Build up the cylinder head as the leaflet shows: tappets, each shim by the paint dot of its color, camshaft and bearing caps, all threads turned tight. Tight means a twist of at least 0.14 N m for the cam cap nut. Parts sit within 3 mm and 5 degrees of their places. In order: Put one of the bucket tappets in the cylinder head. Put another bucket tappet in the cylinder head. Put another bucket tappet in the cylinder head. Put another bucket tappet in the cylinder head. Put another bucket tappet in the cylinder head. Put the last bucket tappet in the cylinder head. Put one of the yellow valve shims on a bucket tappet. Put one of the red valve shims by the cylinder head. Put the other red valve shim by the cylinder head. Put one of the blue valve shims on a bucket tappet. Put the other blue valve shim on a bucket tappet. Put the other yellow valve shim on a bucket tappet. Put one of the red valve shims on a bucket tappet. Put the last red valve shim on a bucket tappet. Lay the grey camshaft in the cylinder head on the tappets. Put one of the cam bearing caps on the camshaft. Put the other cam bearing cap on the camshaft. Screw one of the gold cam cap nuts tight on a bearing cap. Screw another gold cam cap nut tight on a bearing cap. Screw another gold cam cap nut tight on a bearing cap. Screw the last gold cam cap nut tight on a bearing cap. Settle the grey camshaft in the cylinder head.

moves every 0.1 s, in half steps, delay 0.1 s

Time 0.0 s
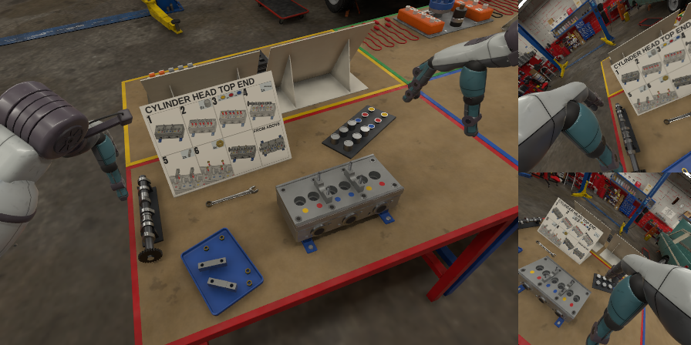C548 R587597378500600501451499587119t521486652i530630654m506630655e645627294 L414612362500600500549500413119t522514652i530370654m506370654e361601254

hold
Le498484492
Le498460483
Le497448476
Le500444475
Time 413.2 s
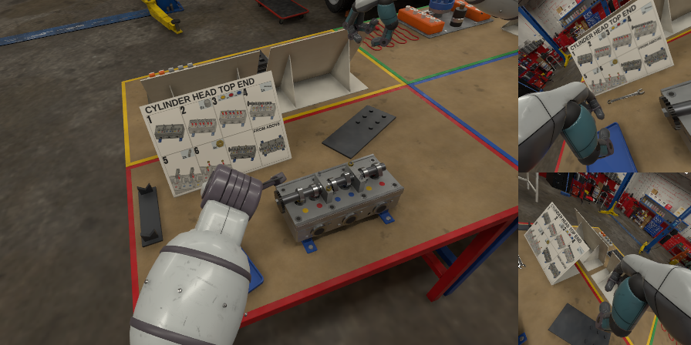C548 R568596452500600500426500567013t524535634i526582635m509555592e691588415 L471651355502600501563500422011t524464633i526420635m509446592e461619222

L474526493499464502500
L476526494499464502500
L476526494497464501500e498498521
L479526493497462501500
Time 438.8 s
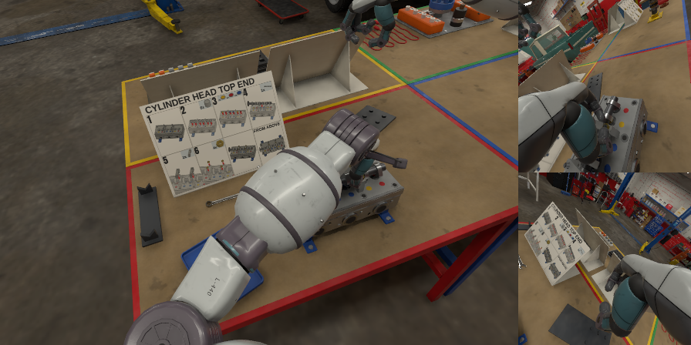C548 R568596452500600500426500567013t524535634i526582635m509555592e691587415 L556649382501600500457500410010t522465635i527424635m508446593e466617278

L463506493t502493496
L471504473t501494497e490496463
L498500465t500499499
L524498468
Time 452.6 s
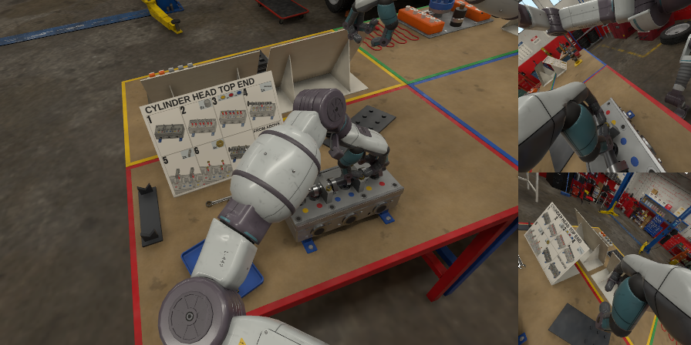C548 R568596452500600500426500567013t524535634i526582635m509555592e691587415 L556648381501600500402501478000t526458634i527430637m509444579e470628290

L500500500500492500500i500498500
L497498501500480500500t500505500i499494500m500501502
L497496501500468500500t499504500i499493499m500501507
L498496499500462500500t499502499i500495498m500502509
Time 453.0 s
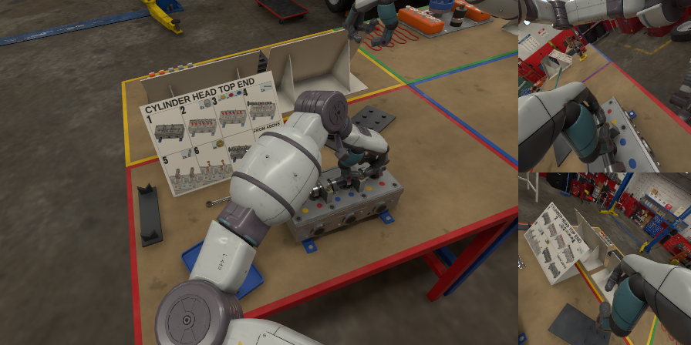C548 R568596452500600500426500567013t524535634i526582635m509555592e691587415 L556648381500600500406500467005t526461634i526425637m509445580e470627288

L499498497503462499500t499499499m500501509
L498500499503462499500i500500499m500500507e487482466
L498502499500462500500
L498504499500462500500m500499503
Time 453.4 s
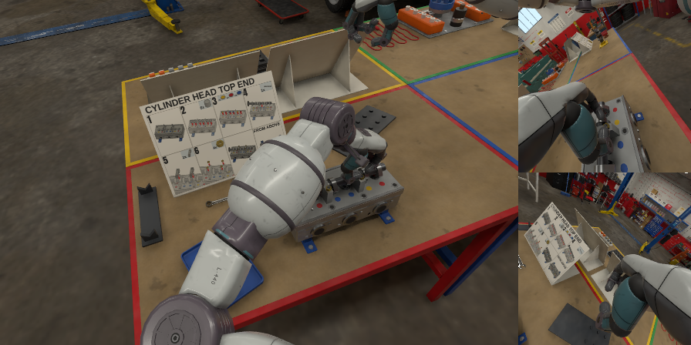C548 R568596452500600500426500567013t524535634i526582635m509555592e691587415 L556648381500600500419500441007t525461633i526422635m509446591e467624282

L498506499501464498500
L498504499501478498500
L500500500502492501500
L500500500
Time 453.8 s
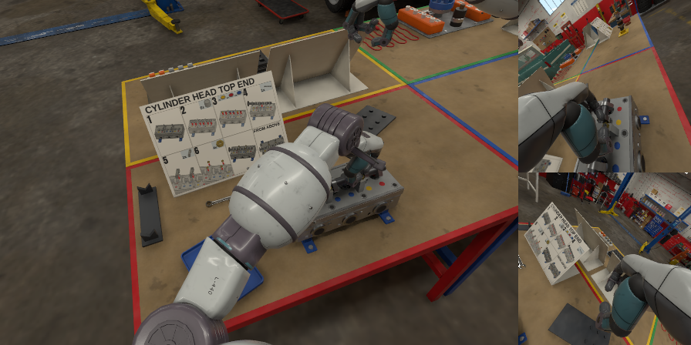C548 R568596452500600500426500567013t524535634i526582635m509555592e691587415 L555649381501600500433501425007t525461633i526422635m509445593e466621278

hold
Lt499499500i500502500
L501502498500502500500t500496500i501505500
L502504496t500496500
L501504498500504500500t500496500i501505500
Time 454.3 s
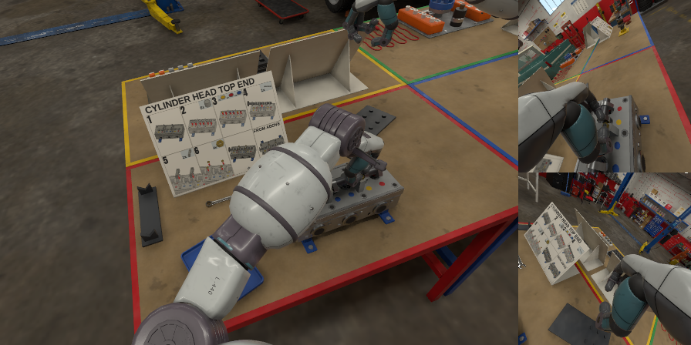C548 R568596452500600500426500567013t524535634i526582635m509555592e691587415 L555649381500600500433500426005t524460633i526424635m509445593e466621278

L500500500500504500500t499497500i500505500
L500500500500504500500t500502500i500505500
L500502500500504500500i500502500
L500502500500504500500t501498499i501503498m500500499
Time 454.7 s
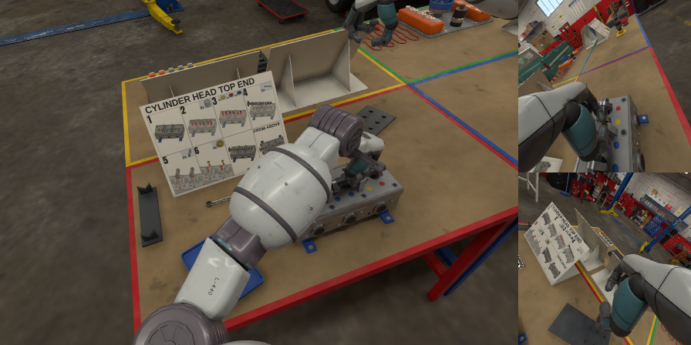C548 R568596452500600500426500567013t524535634i526582635m509555592e691587415 L556649380500600501431501427000t524457633i527429636m509445593e466622278

L500502500500504500500m500500498
L498500499500504500500t500495499i500503498m500500497e500498500
L500500500500504500500t500496499e500496500
L500500500500504500500i501504498m500500498e500498500
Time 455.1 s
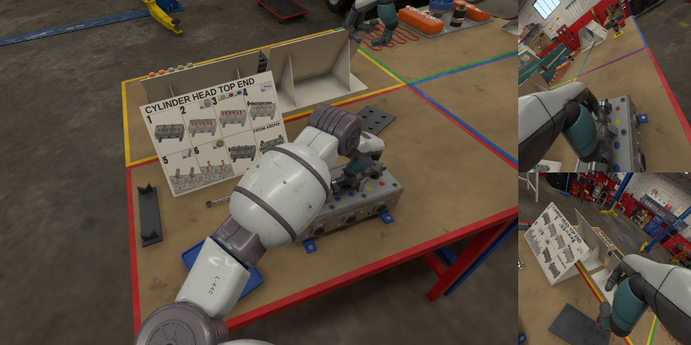C548 R568596452500600500426500567013t524535634i526582635m509555592e691587415 L556649380500600500429500430000t525457633i527429635m509445591e466622278

L500502500500504500500t500496498i501505498m500500498
L500502500500504500500t500495498i501506498
L500502500500504500500
L500502500498504499500
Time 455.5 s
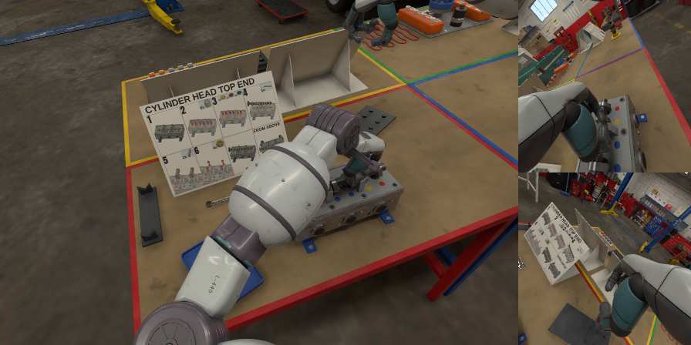C548 R568596452500600500426500567013t524535634i526582635m509555592e691587415 L556649380500600501427500432000t525457633i527429635m509445588e466622278

L500502500498504499500t500493497i501507496m500500498
L500502500500506500500
hold
L500502500500504500500t501492496i502508495m500500499
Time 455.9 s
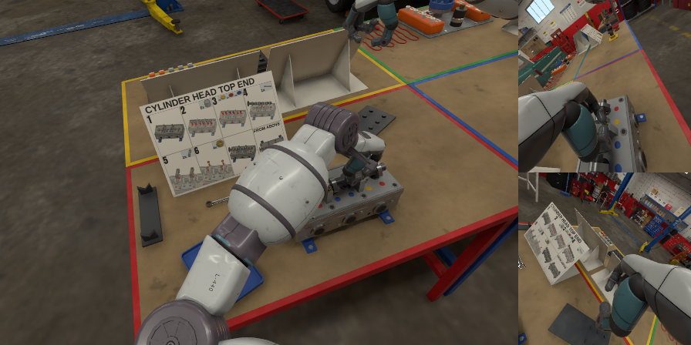C548 R568596452500600500426500567013t524535634i526582635m509555592e691587415 L556649380500600500424500435000t525457633i527430636m509445587e466622279

L500502500500504500500
L500502500500504500500t500490496i502509495m500500499
L500502500500504500500
L500502500500506500500t500489495i502510495m500500498
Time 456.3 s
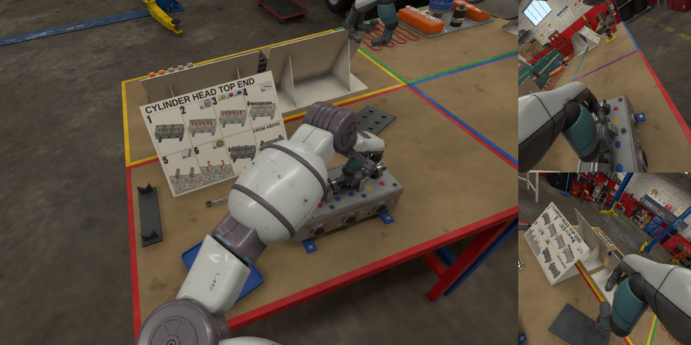C548 R568596452500600500426500567013t524535634i526582635m509555592e691587415 L556649380501600500423500436000t525457633i528430635m509445586e466623279

hold
L500502500500504500500t500488494i502512494
hold
hold
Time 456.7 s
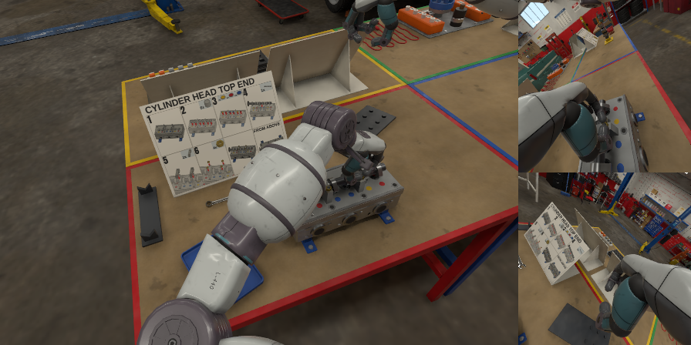C548 R568596452500600500426500567013t524535634i526582635m509555592e691587415 L556649380501600500421501439000t525457633i528430636m509445584e466623280

Lt500487494i502513493m500500499
L502502501500502500500t500486493m500500498
Li502514492
L500500500500500500500
Lt501485492i502515491m500500499
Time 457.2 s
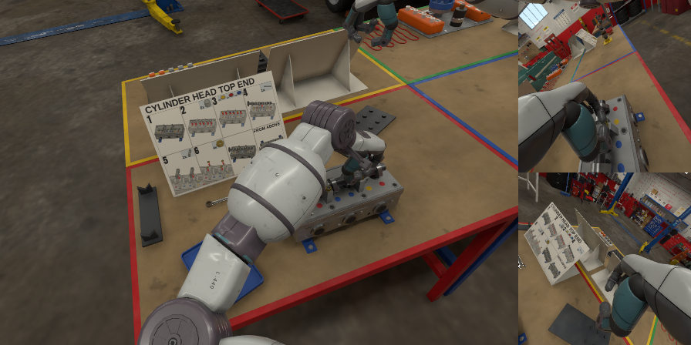C548 R568596452500600500426500567013t524535634i526582635m509555592e691587415 L556649380501600500421501439000t525457634i528430636m509445582e466623280

hold
Lt501483491i503516491
hold
L499500502500502500500
L499500502500508500500t502482490i504517490m500499499
L499500502500516500500
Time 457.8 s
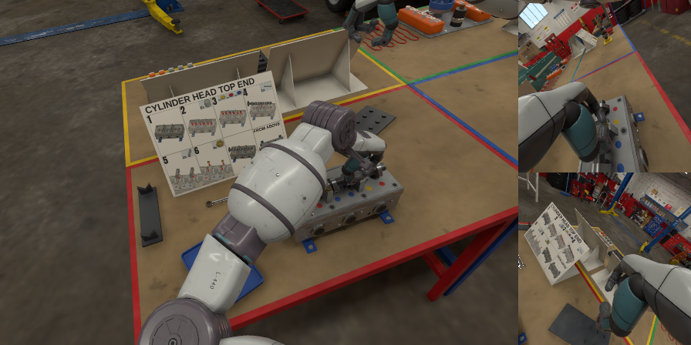C548 R568596452500600500426500567013t524535634i526582635m509555592e691587415 L556649380501600500420501439000t525457634i527430636m509445581e466623280

L499500502500518500500t502481489i504518489m500499498
L500500500500518500500
L500500500500520500500
L500500500500518500500
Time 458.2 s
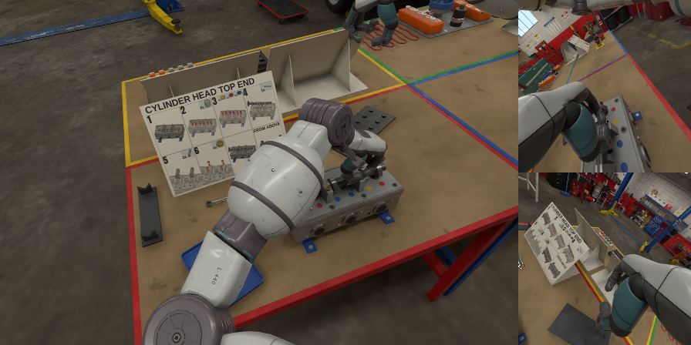C548 R568596452500600500426500567013t524535634i526582635m509555592e691587415 L556649380501600500414501449000t526457634i527430636m509444580e467625283

L500502500500514500500t500480489i504519488m500500499
L500502500500510500500
L500502500500508500500
L501502498500506500500
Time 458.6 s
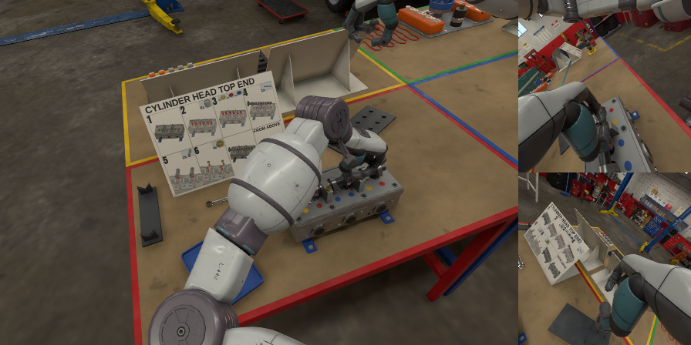C548 R568596452500600500426500567013t524535634i526582635m509555592e691587415 L556649381501600500409501458000t526457634i527429636m509444579e468627285

L501502498500506500500
L501502498500508500500
hold
hold
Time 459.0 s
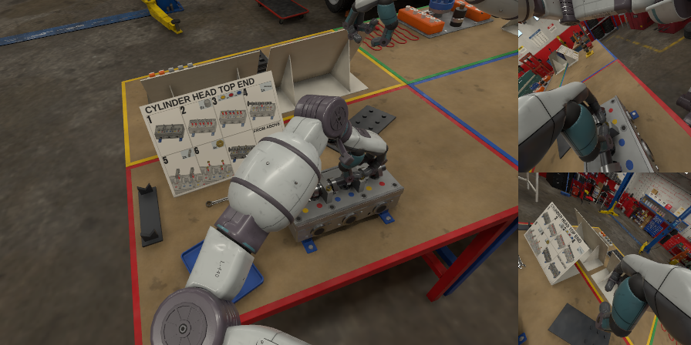C548 R568596452500600500426500567013t524535634i526582635m509555592e691587415 L556649381501600501407501463000t526457634i527429636m509444579e468628286

L500500500500500500500
hold
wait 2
L501500498500498500500t499484491i503516490
L499502497499494502500t499494497i501506497
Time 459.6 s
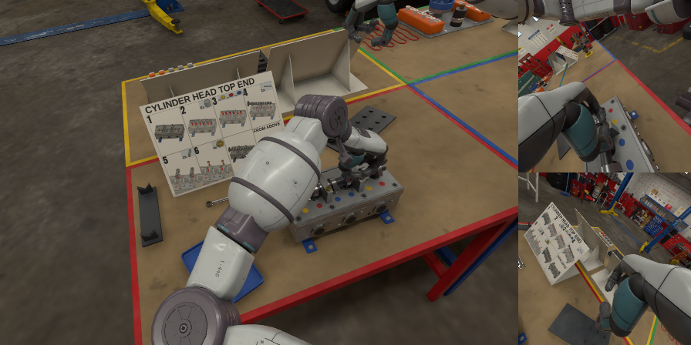C548 R568596452500600500426500567013t524535634i526582635m509555592e691587415 L556649381501600501407501462000t526457634i527429636m509444579e469628286

L499502497499494502500t500501500i499500500
L499502497500494500500i498499500
L498500499500492500500t501501500
L498498499500492500500t501502500i500498500
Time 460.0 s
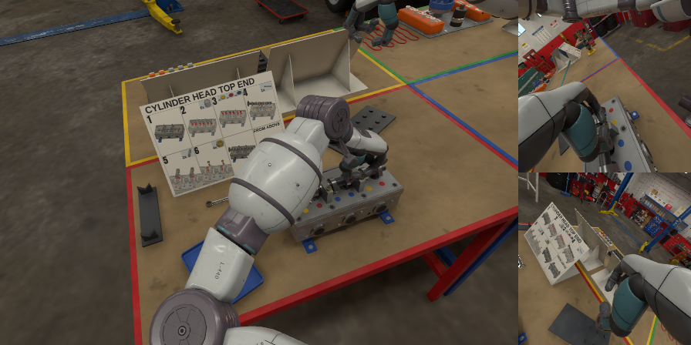C548 R568596452500600500426500567013t524535634i526582635m509555592e691587415 L556649380501600500409501458001t526458634i527429636m509444579e468627285

L491480495t500503500i499497500
L482460488t500506500i498492499m500501503
L468458480t499506500i498491499m500500507
L454472471500498500500t499504499i499494499m500500507e487486461
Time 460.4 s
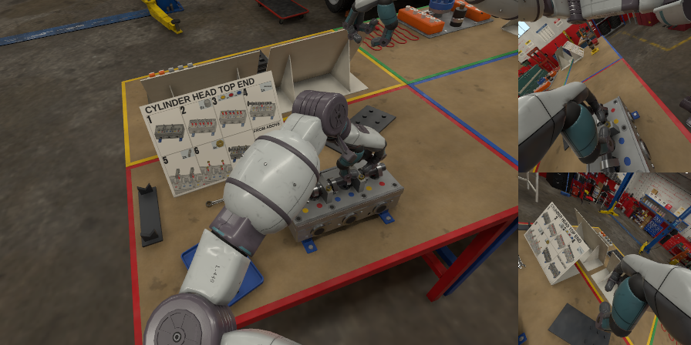C548 R568596452500600500426500567013t524535634i526582635m509555592e691587415 L553643379500600501411501455008t526462634i526423636m509445580e467625283

L447486467498494499500t499501500i500498500m500500507e483492448
L446494466498492499500i500501500m500500506e483498443
L435504460500488500500m500501506e482502429
L425514453500486500500e479510412
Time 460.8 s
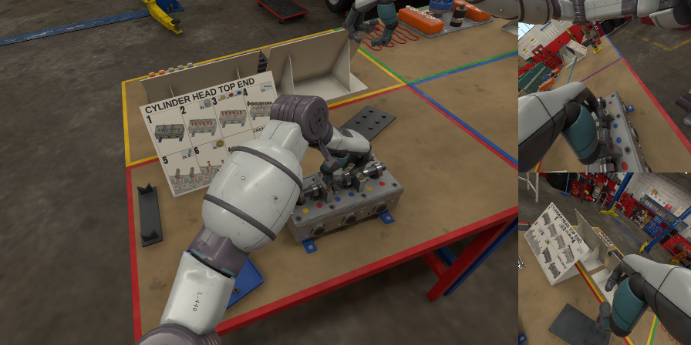C548 R568596452500600500425500567013t524535634i526582635m509555592e691587415 L541640371501600500413501451012t525464634i526419636m509445589e464624272

L420520450500486500500m500501503e483516409
L424524452499486502500e487516411
L436522459497488501500e492506425
L447520467498490499500
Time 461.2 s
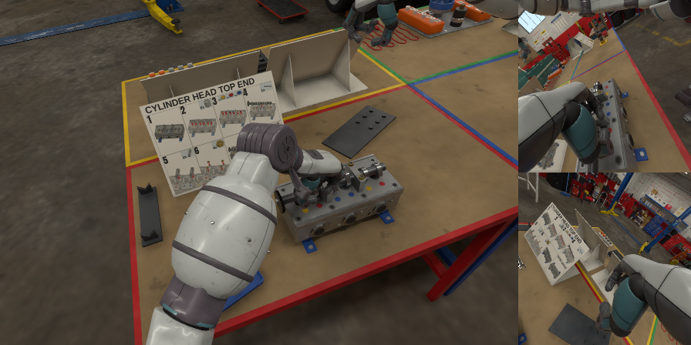C548 R568596452500600500425500567013t524535634i526582635m509555592e691587415 L525645361501600501419501442011t525464634i526420635m509446593e460626252

L450520471500490500500
L446526466499490502500
L434532458499488502500
L422538451500484500500e506508417
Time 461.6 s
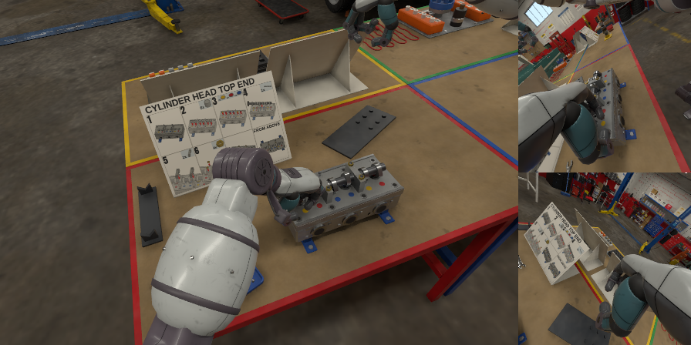C548 R568596453500600500426500567013t524535634i526582635m509555592e691587415 L513650353501600500423501436011t525464634i526420635m509446593e460629238

L418542446500484500500e509504407
L419542447500484500500e513504414
L425540453499484502500e514502423
L433540459499486502500
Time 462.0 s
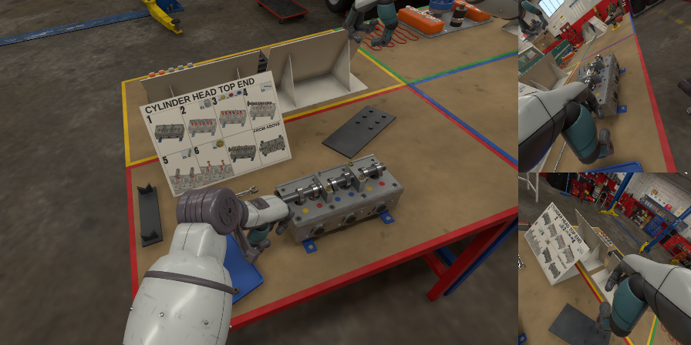C548 R568596452500600500426500567013t524535634i526582635m509555592e691588415 L493660341501600501433501426011t525464634i526420635m509446593e463631215

L446534466500490500500
L454530471500492500500
L452532472499492502500
L446540466497492501500
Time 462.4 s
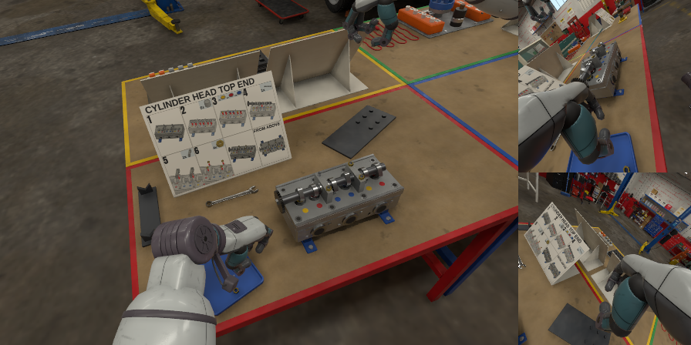C548 R568596452500600500426500567013t524535634i526582635m509555592e691587415 L483667335501600501438501422011t525464634i526420635m509446593e465631207

L442546464
L446550466500498500500
L461550475
L478544486
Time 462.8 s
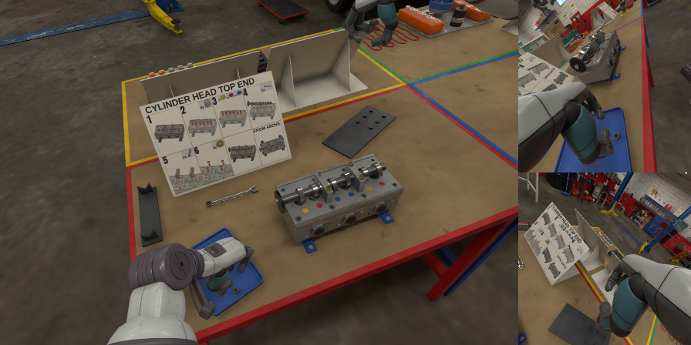C548 R568596452500600500425500567013t524535634i526582635m509555592e691587415 L471678327501600500441501420011t525464634i526420635m509446593e468633197

L491526495
L498508499
hold
hold
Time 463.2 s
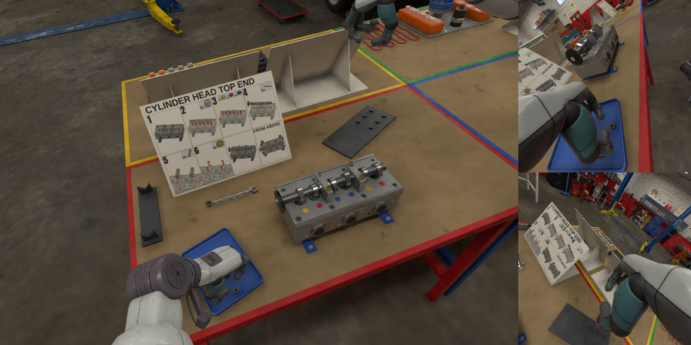C548 R568596452500600500426500567013t524535634i526582635m509555592e691587415 L470682326501600500440501420011t525464634i526420635m509446593e468633197

hold
L504502497
L506506497
L507506495
L506506494
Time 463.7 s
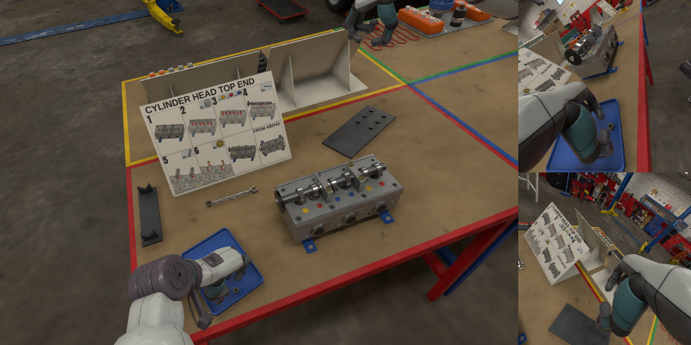C548 R568596452500600500426500567013t524535634i526582635m509555592e691587415 L470682325501600500440500420011t525464634i526420635m509446593e468633196

L503508495
L504512497
L503512499
L501508498
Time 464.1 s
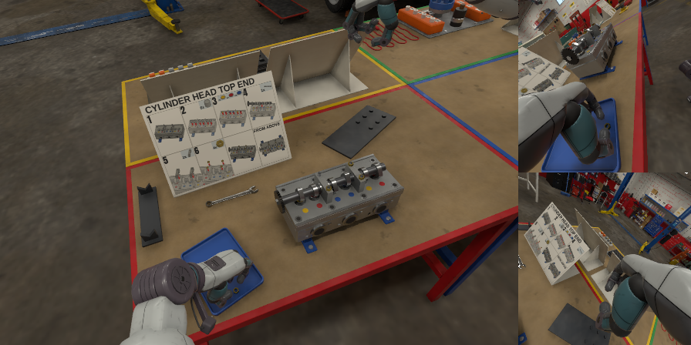C548 R568596452500600500426500567013t524535634i526582635m509555592e691587415 L471684324501600500440500420011t525464634i526420635m509446593e469633195

L501506498
L500506500
L500506500
L500506500
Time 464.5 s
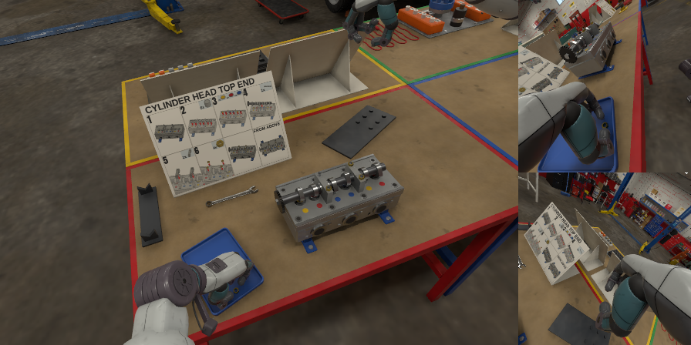C548 R568596452500600500426500567013t524535634i526582635m509555592e691587415 L472686324501600500440500420011t525464634i526420635m509446593e469633195

L500506500
L500506500
L500500500
hold
hold
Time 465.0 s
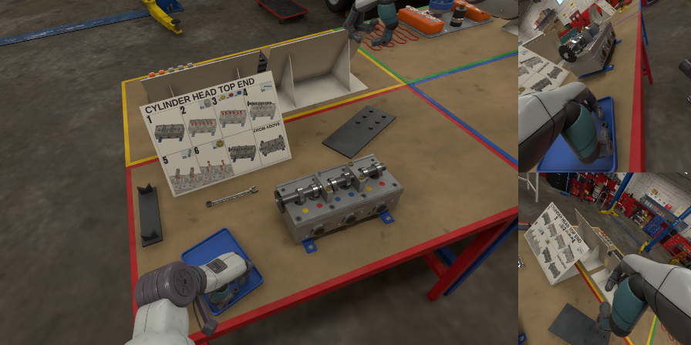C548 R568596452500600500426500567013t524535634i526582635m509555592e691587415 L472686324501600500440501420011t525464634i526420635m509446593e469634195

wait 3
Li500499500
L500502500
hold
hold
Lt500499499i500501500
Lt499496500i500504501
hold
Lt500496500i501505500
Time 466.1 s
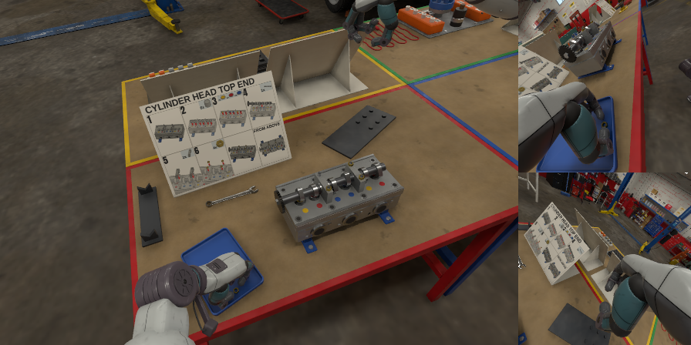C548 R568596452500600500426500567013t524535634i526582635m509555592e691587415 L472686324501600500440501420006t524461633i526423635m509446593e469634195

Lt500497500i500505500
Li500505500
Lt500497500i500505501
Lt500501499i500500501
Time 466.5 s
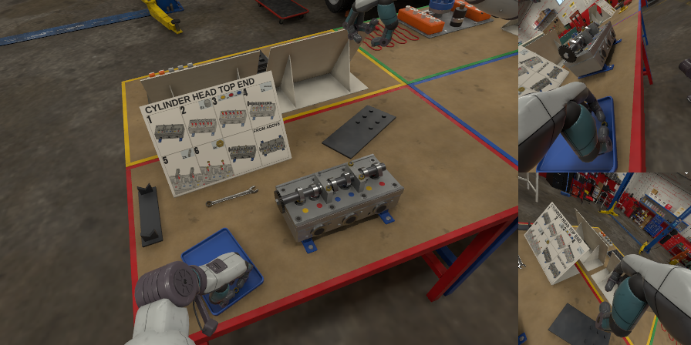C548 R568596452500600500426500567013t524535634i526582635m509555592e691587415 L472686324501600500440501420001t524458634i527428635m509446593e469634195

Lt500499499i500501499m500500499
Lt501498498i501502498m500501496
L500500500
L501486503t501496499i501503499m500500496
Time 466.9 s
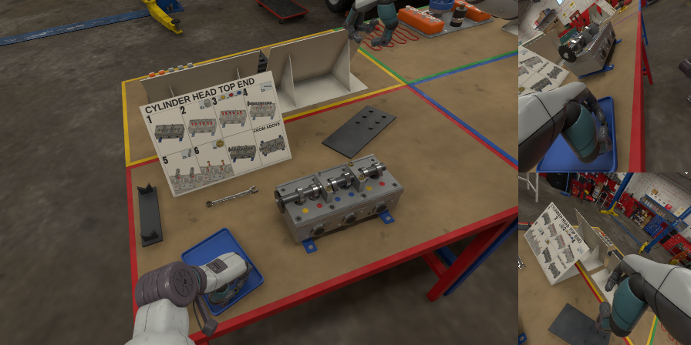C548 R568596452500600500426500567013t524535634i526582635m509555592e691587415 L472687324501600500440501420000t524458633i527428635m509446591e469634195

L504468505i500503499m500500496
L514450512501496503500m500500496
L522440519499492502500t500498500i500502500m500500496
L525438525500486500500t499499502i500501502m500499507
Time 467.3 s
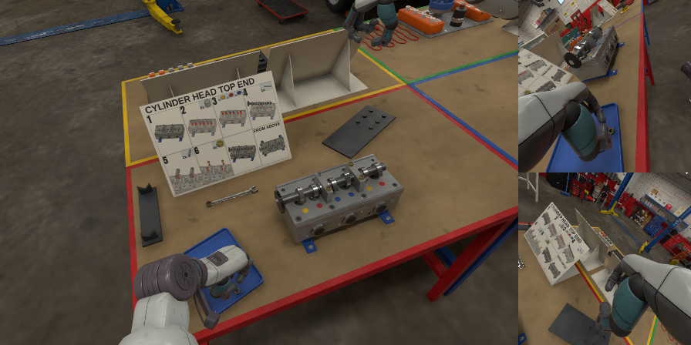C548 R568596452500600500426500567013t524535634i526582635m509555592e691587415 L474678326500600500442500418000t525455632i528431634m509446586e469633196

L517462518500488500500t499497502i500503502
Lt499496501
Lt500495500
L498500499t500499499i500501499
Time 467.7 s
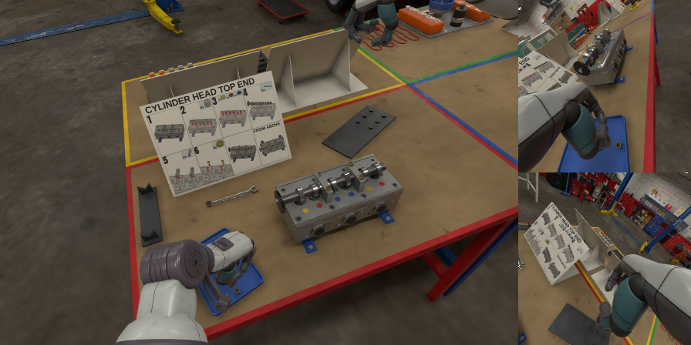C548 R568596452500600500426500567013t524535634i526582635m509555592e691587415 L477672329500600500447500415000t524452634i528434636m509446593e468632198

L495496497500502500500t500502499i500499499
L488492496t500507500i499493499
L479500493500504500500t500511502i498488500
L472514489500508500500t500510500i498488500
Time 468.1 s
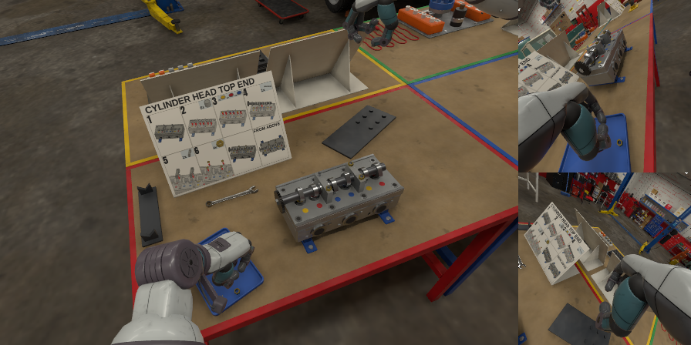C548 R568596452500600500426500567013t524535634i526582635m509555592e691587415 L475671328500600500446500416000t524455633i527430635m509445593e468632198

L472526489500508500500i499492500
L475530491500508500500
L485534494
L495538497499504502500
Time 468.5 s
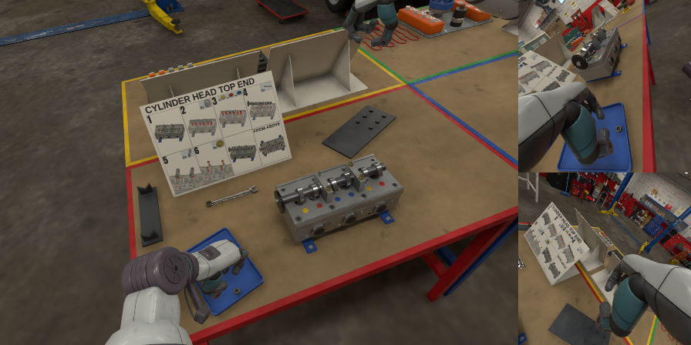C548 R568596452500600500426500567013t524535634i526582635m509555592e691587415 L469677326500600500441500419010t524463633i526420635m509445593e468633197

L498528499
L500512500500500500500
hold
L500498500
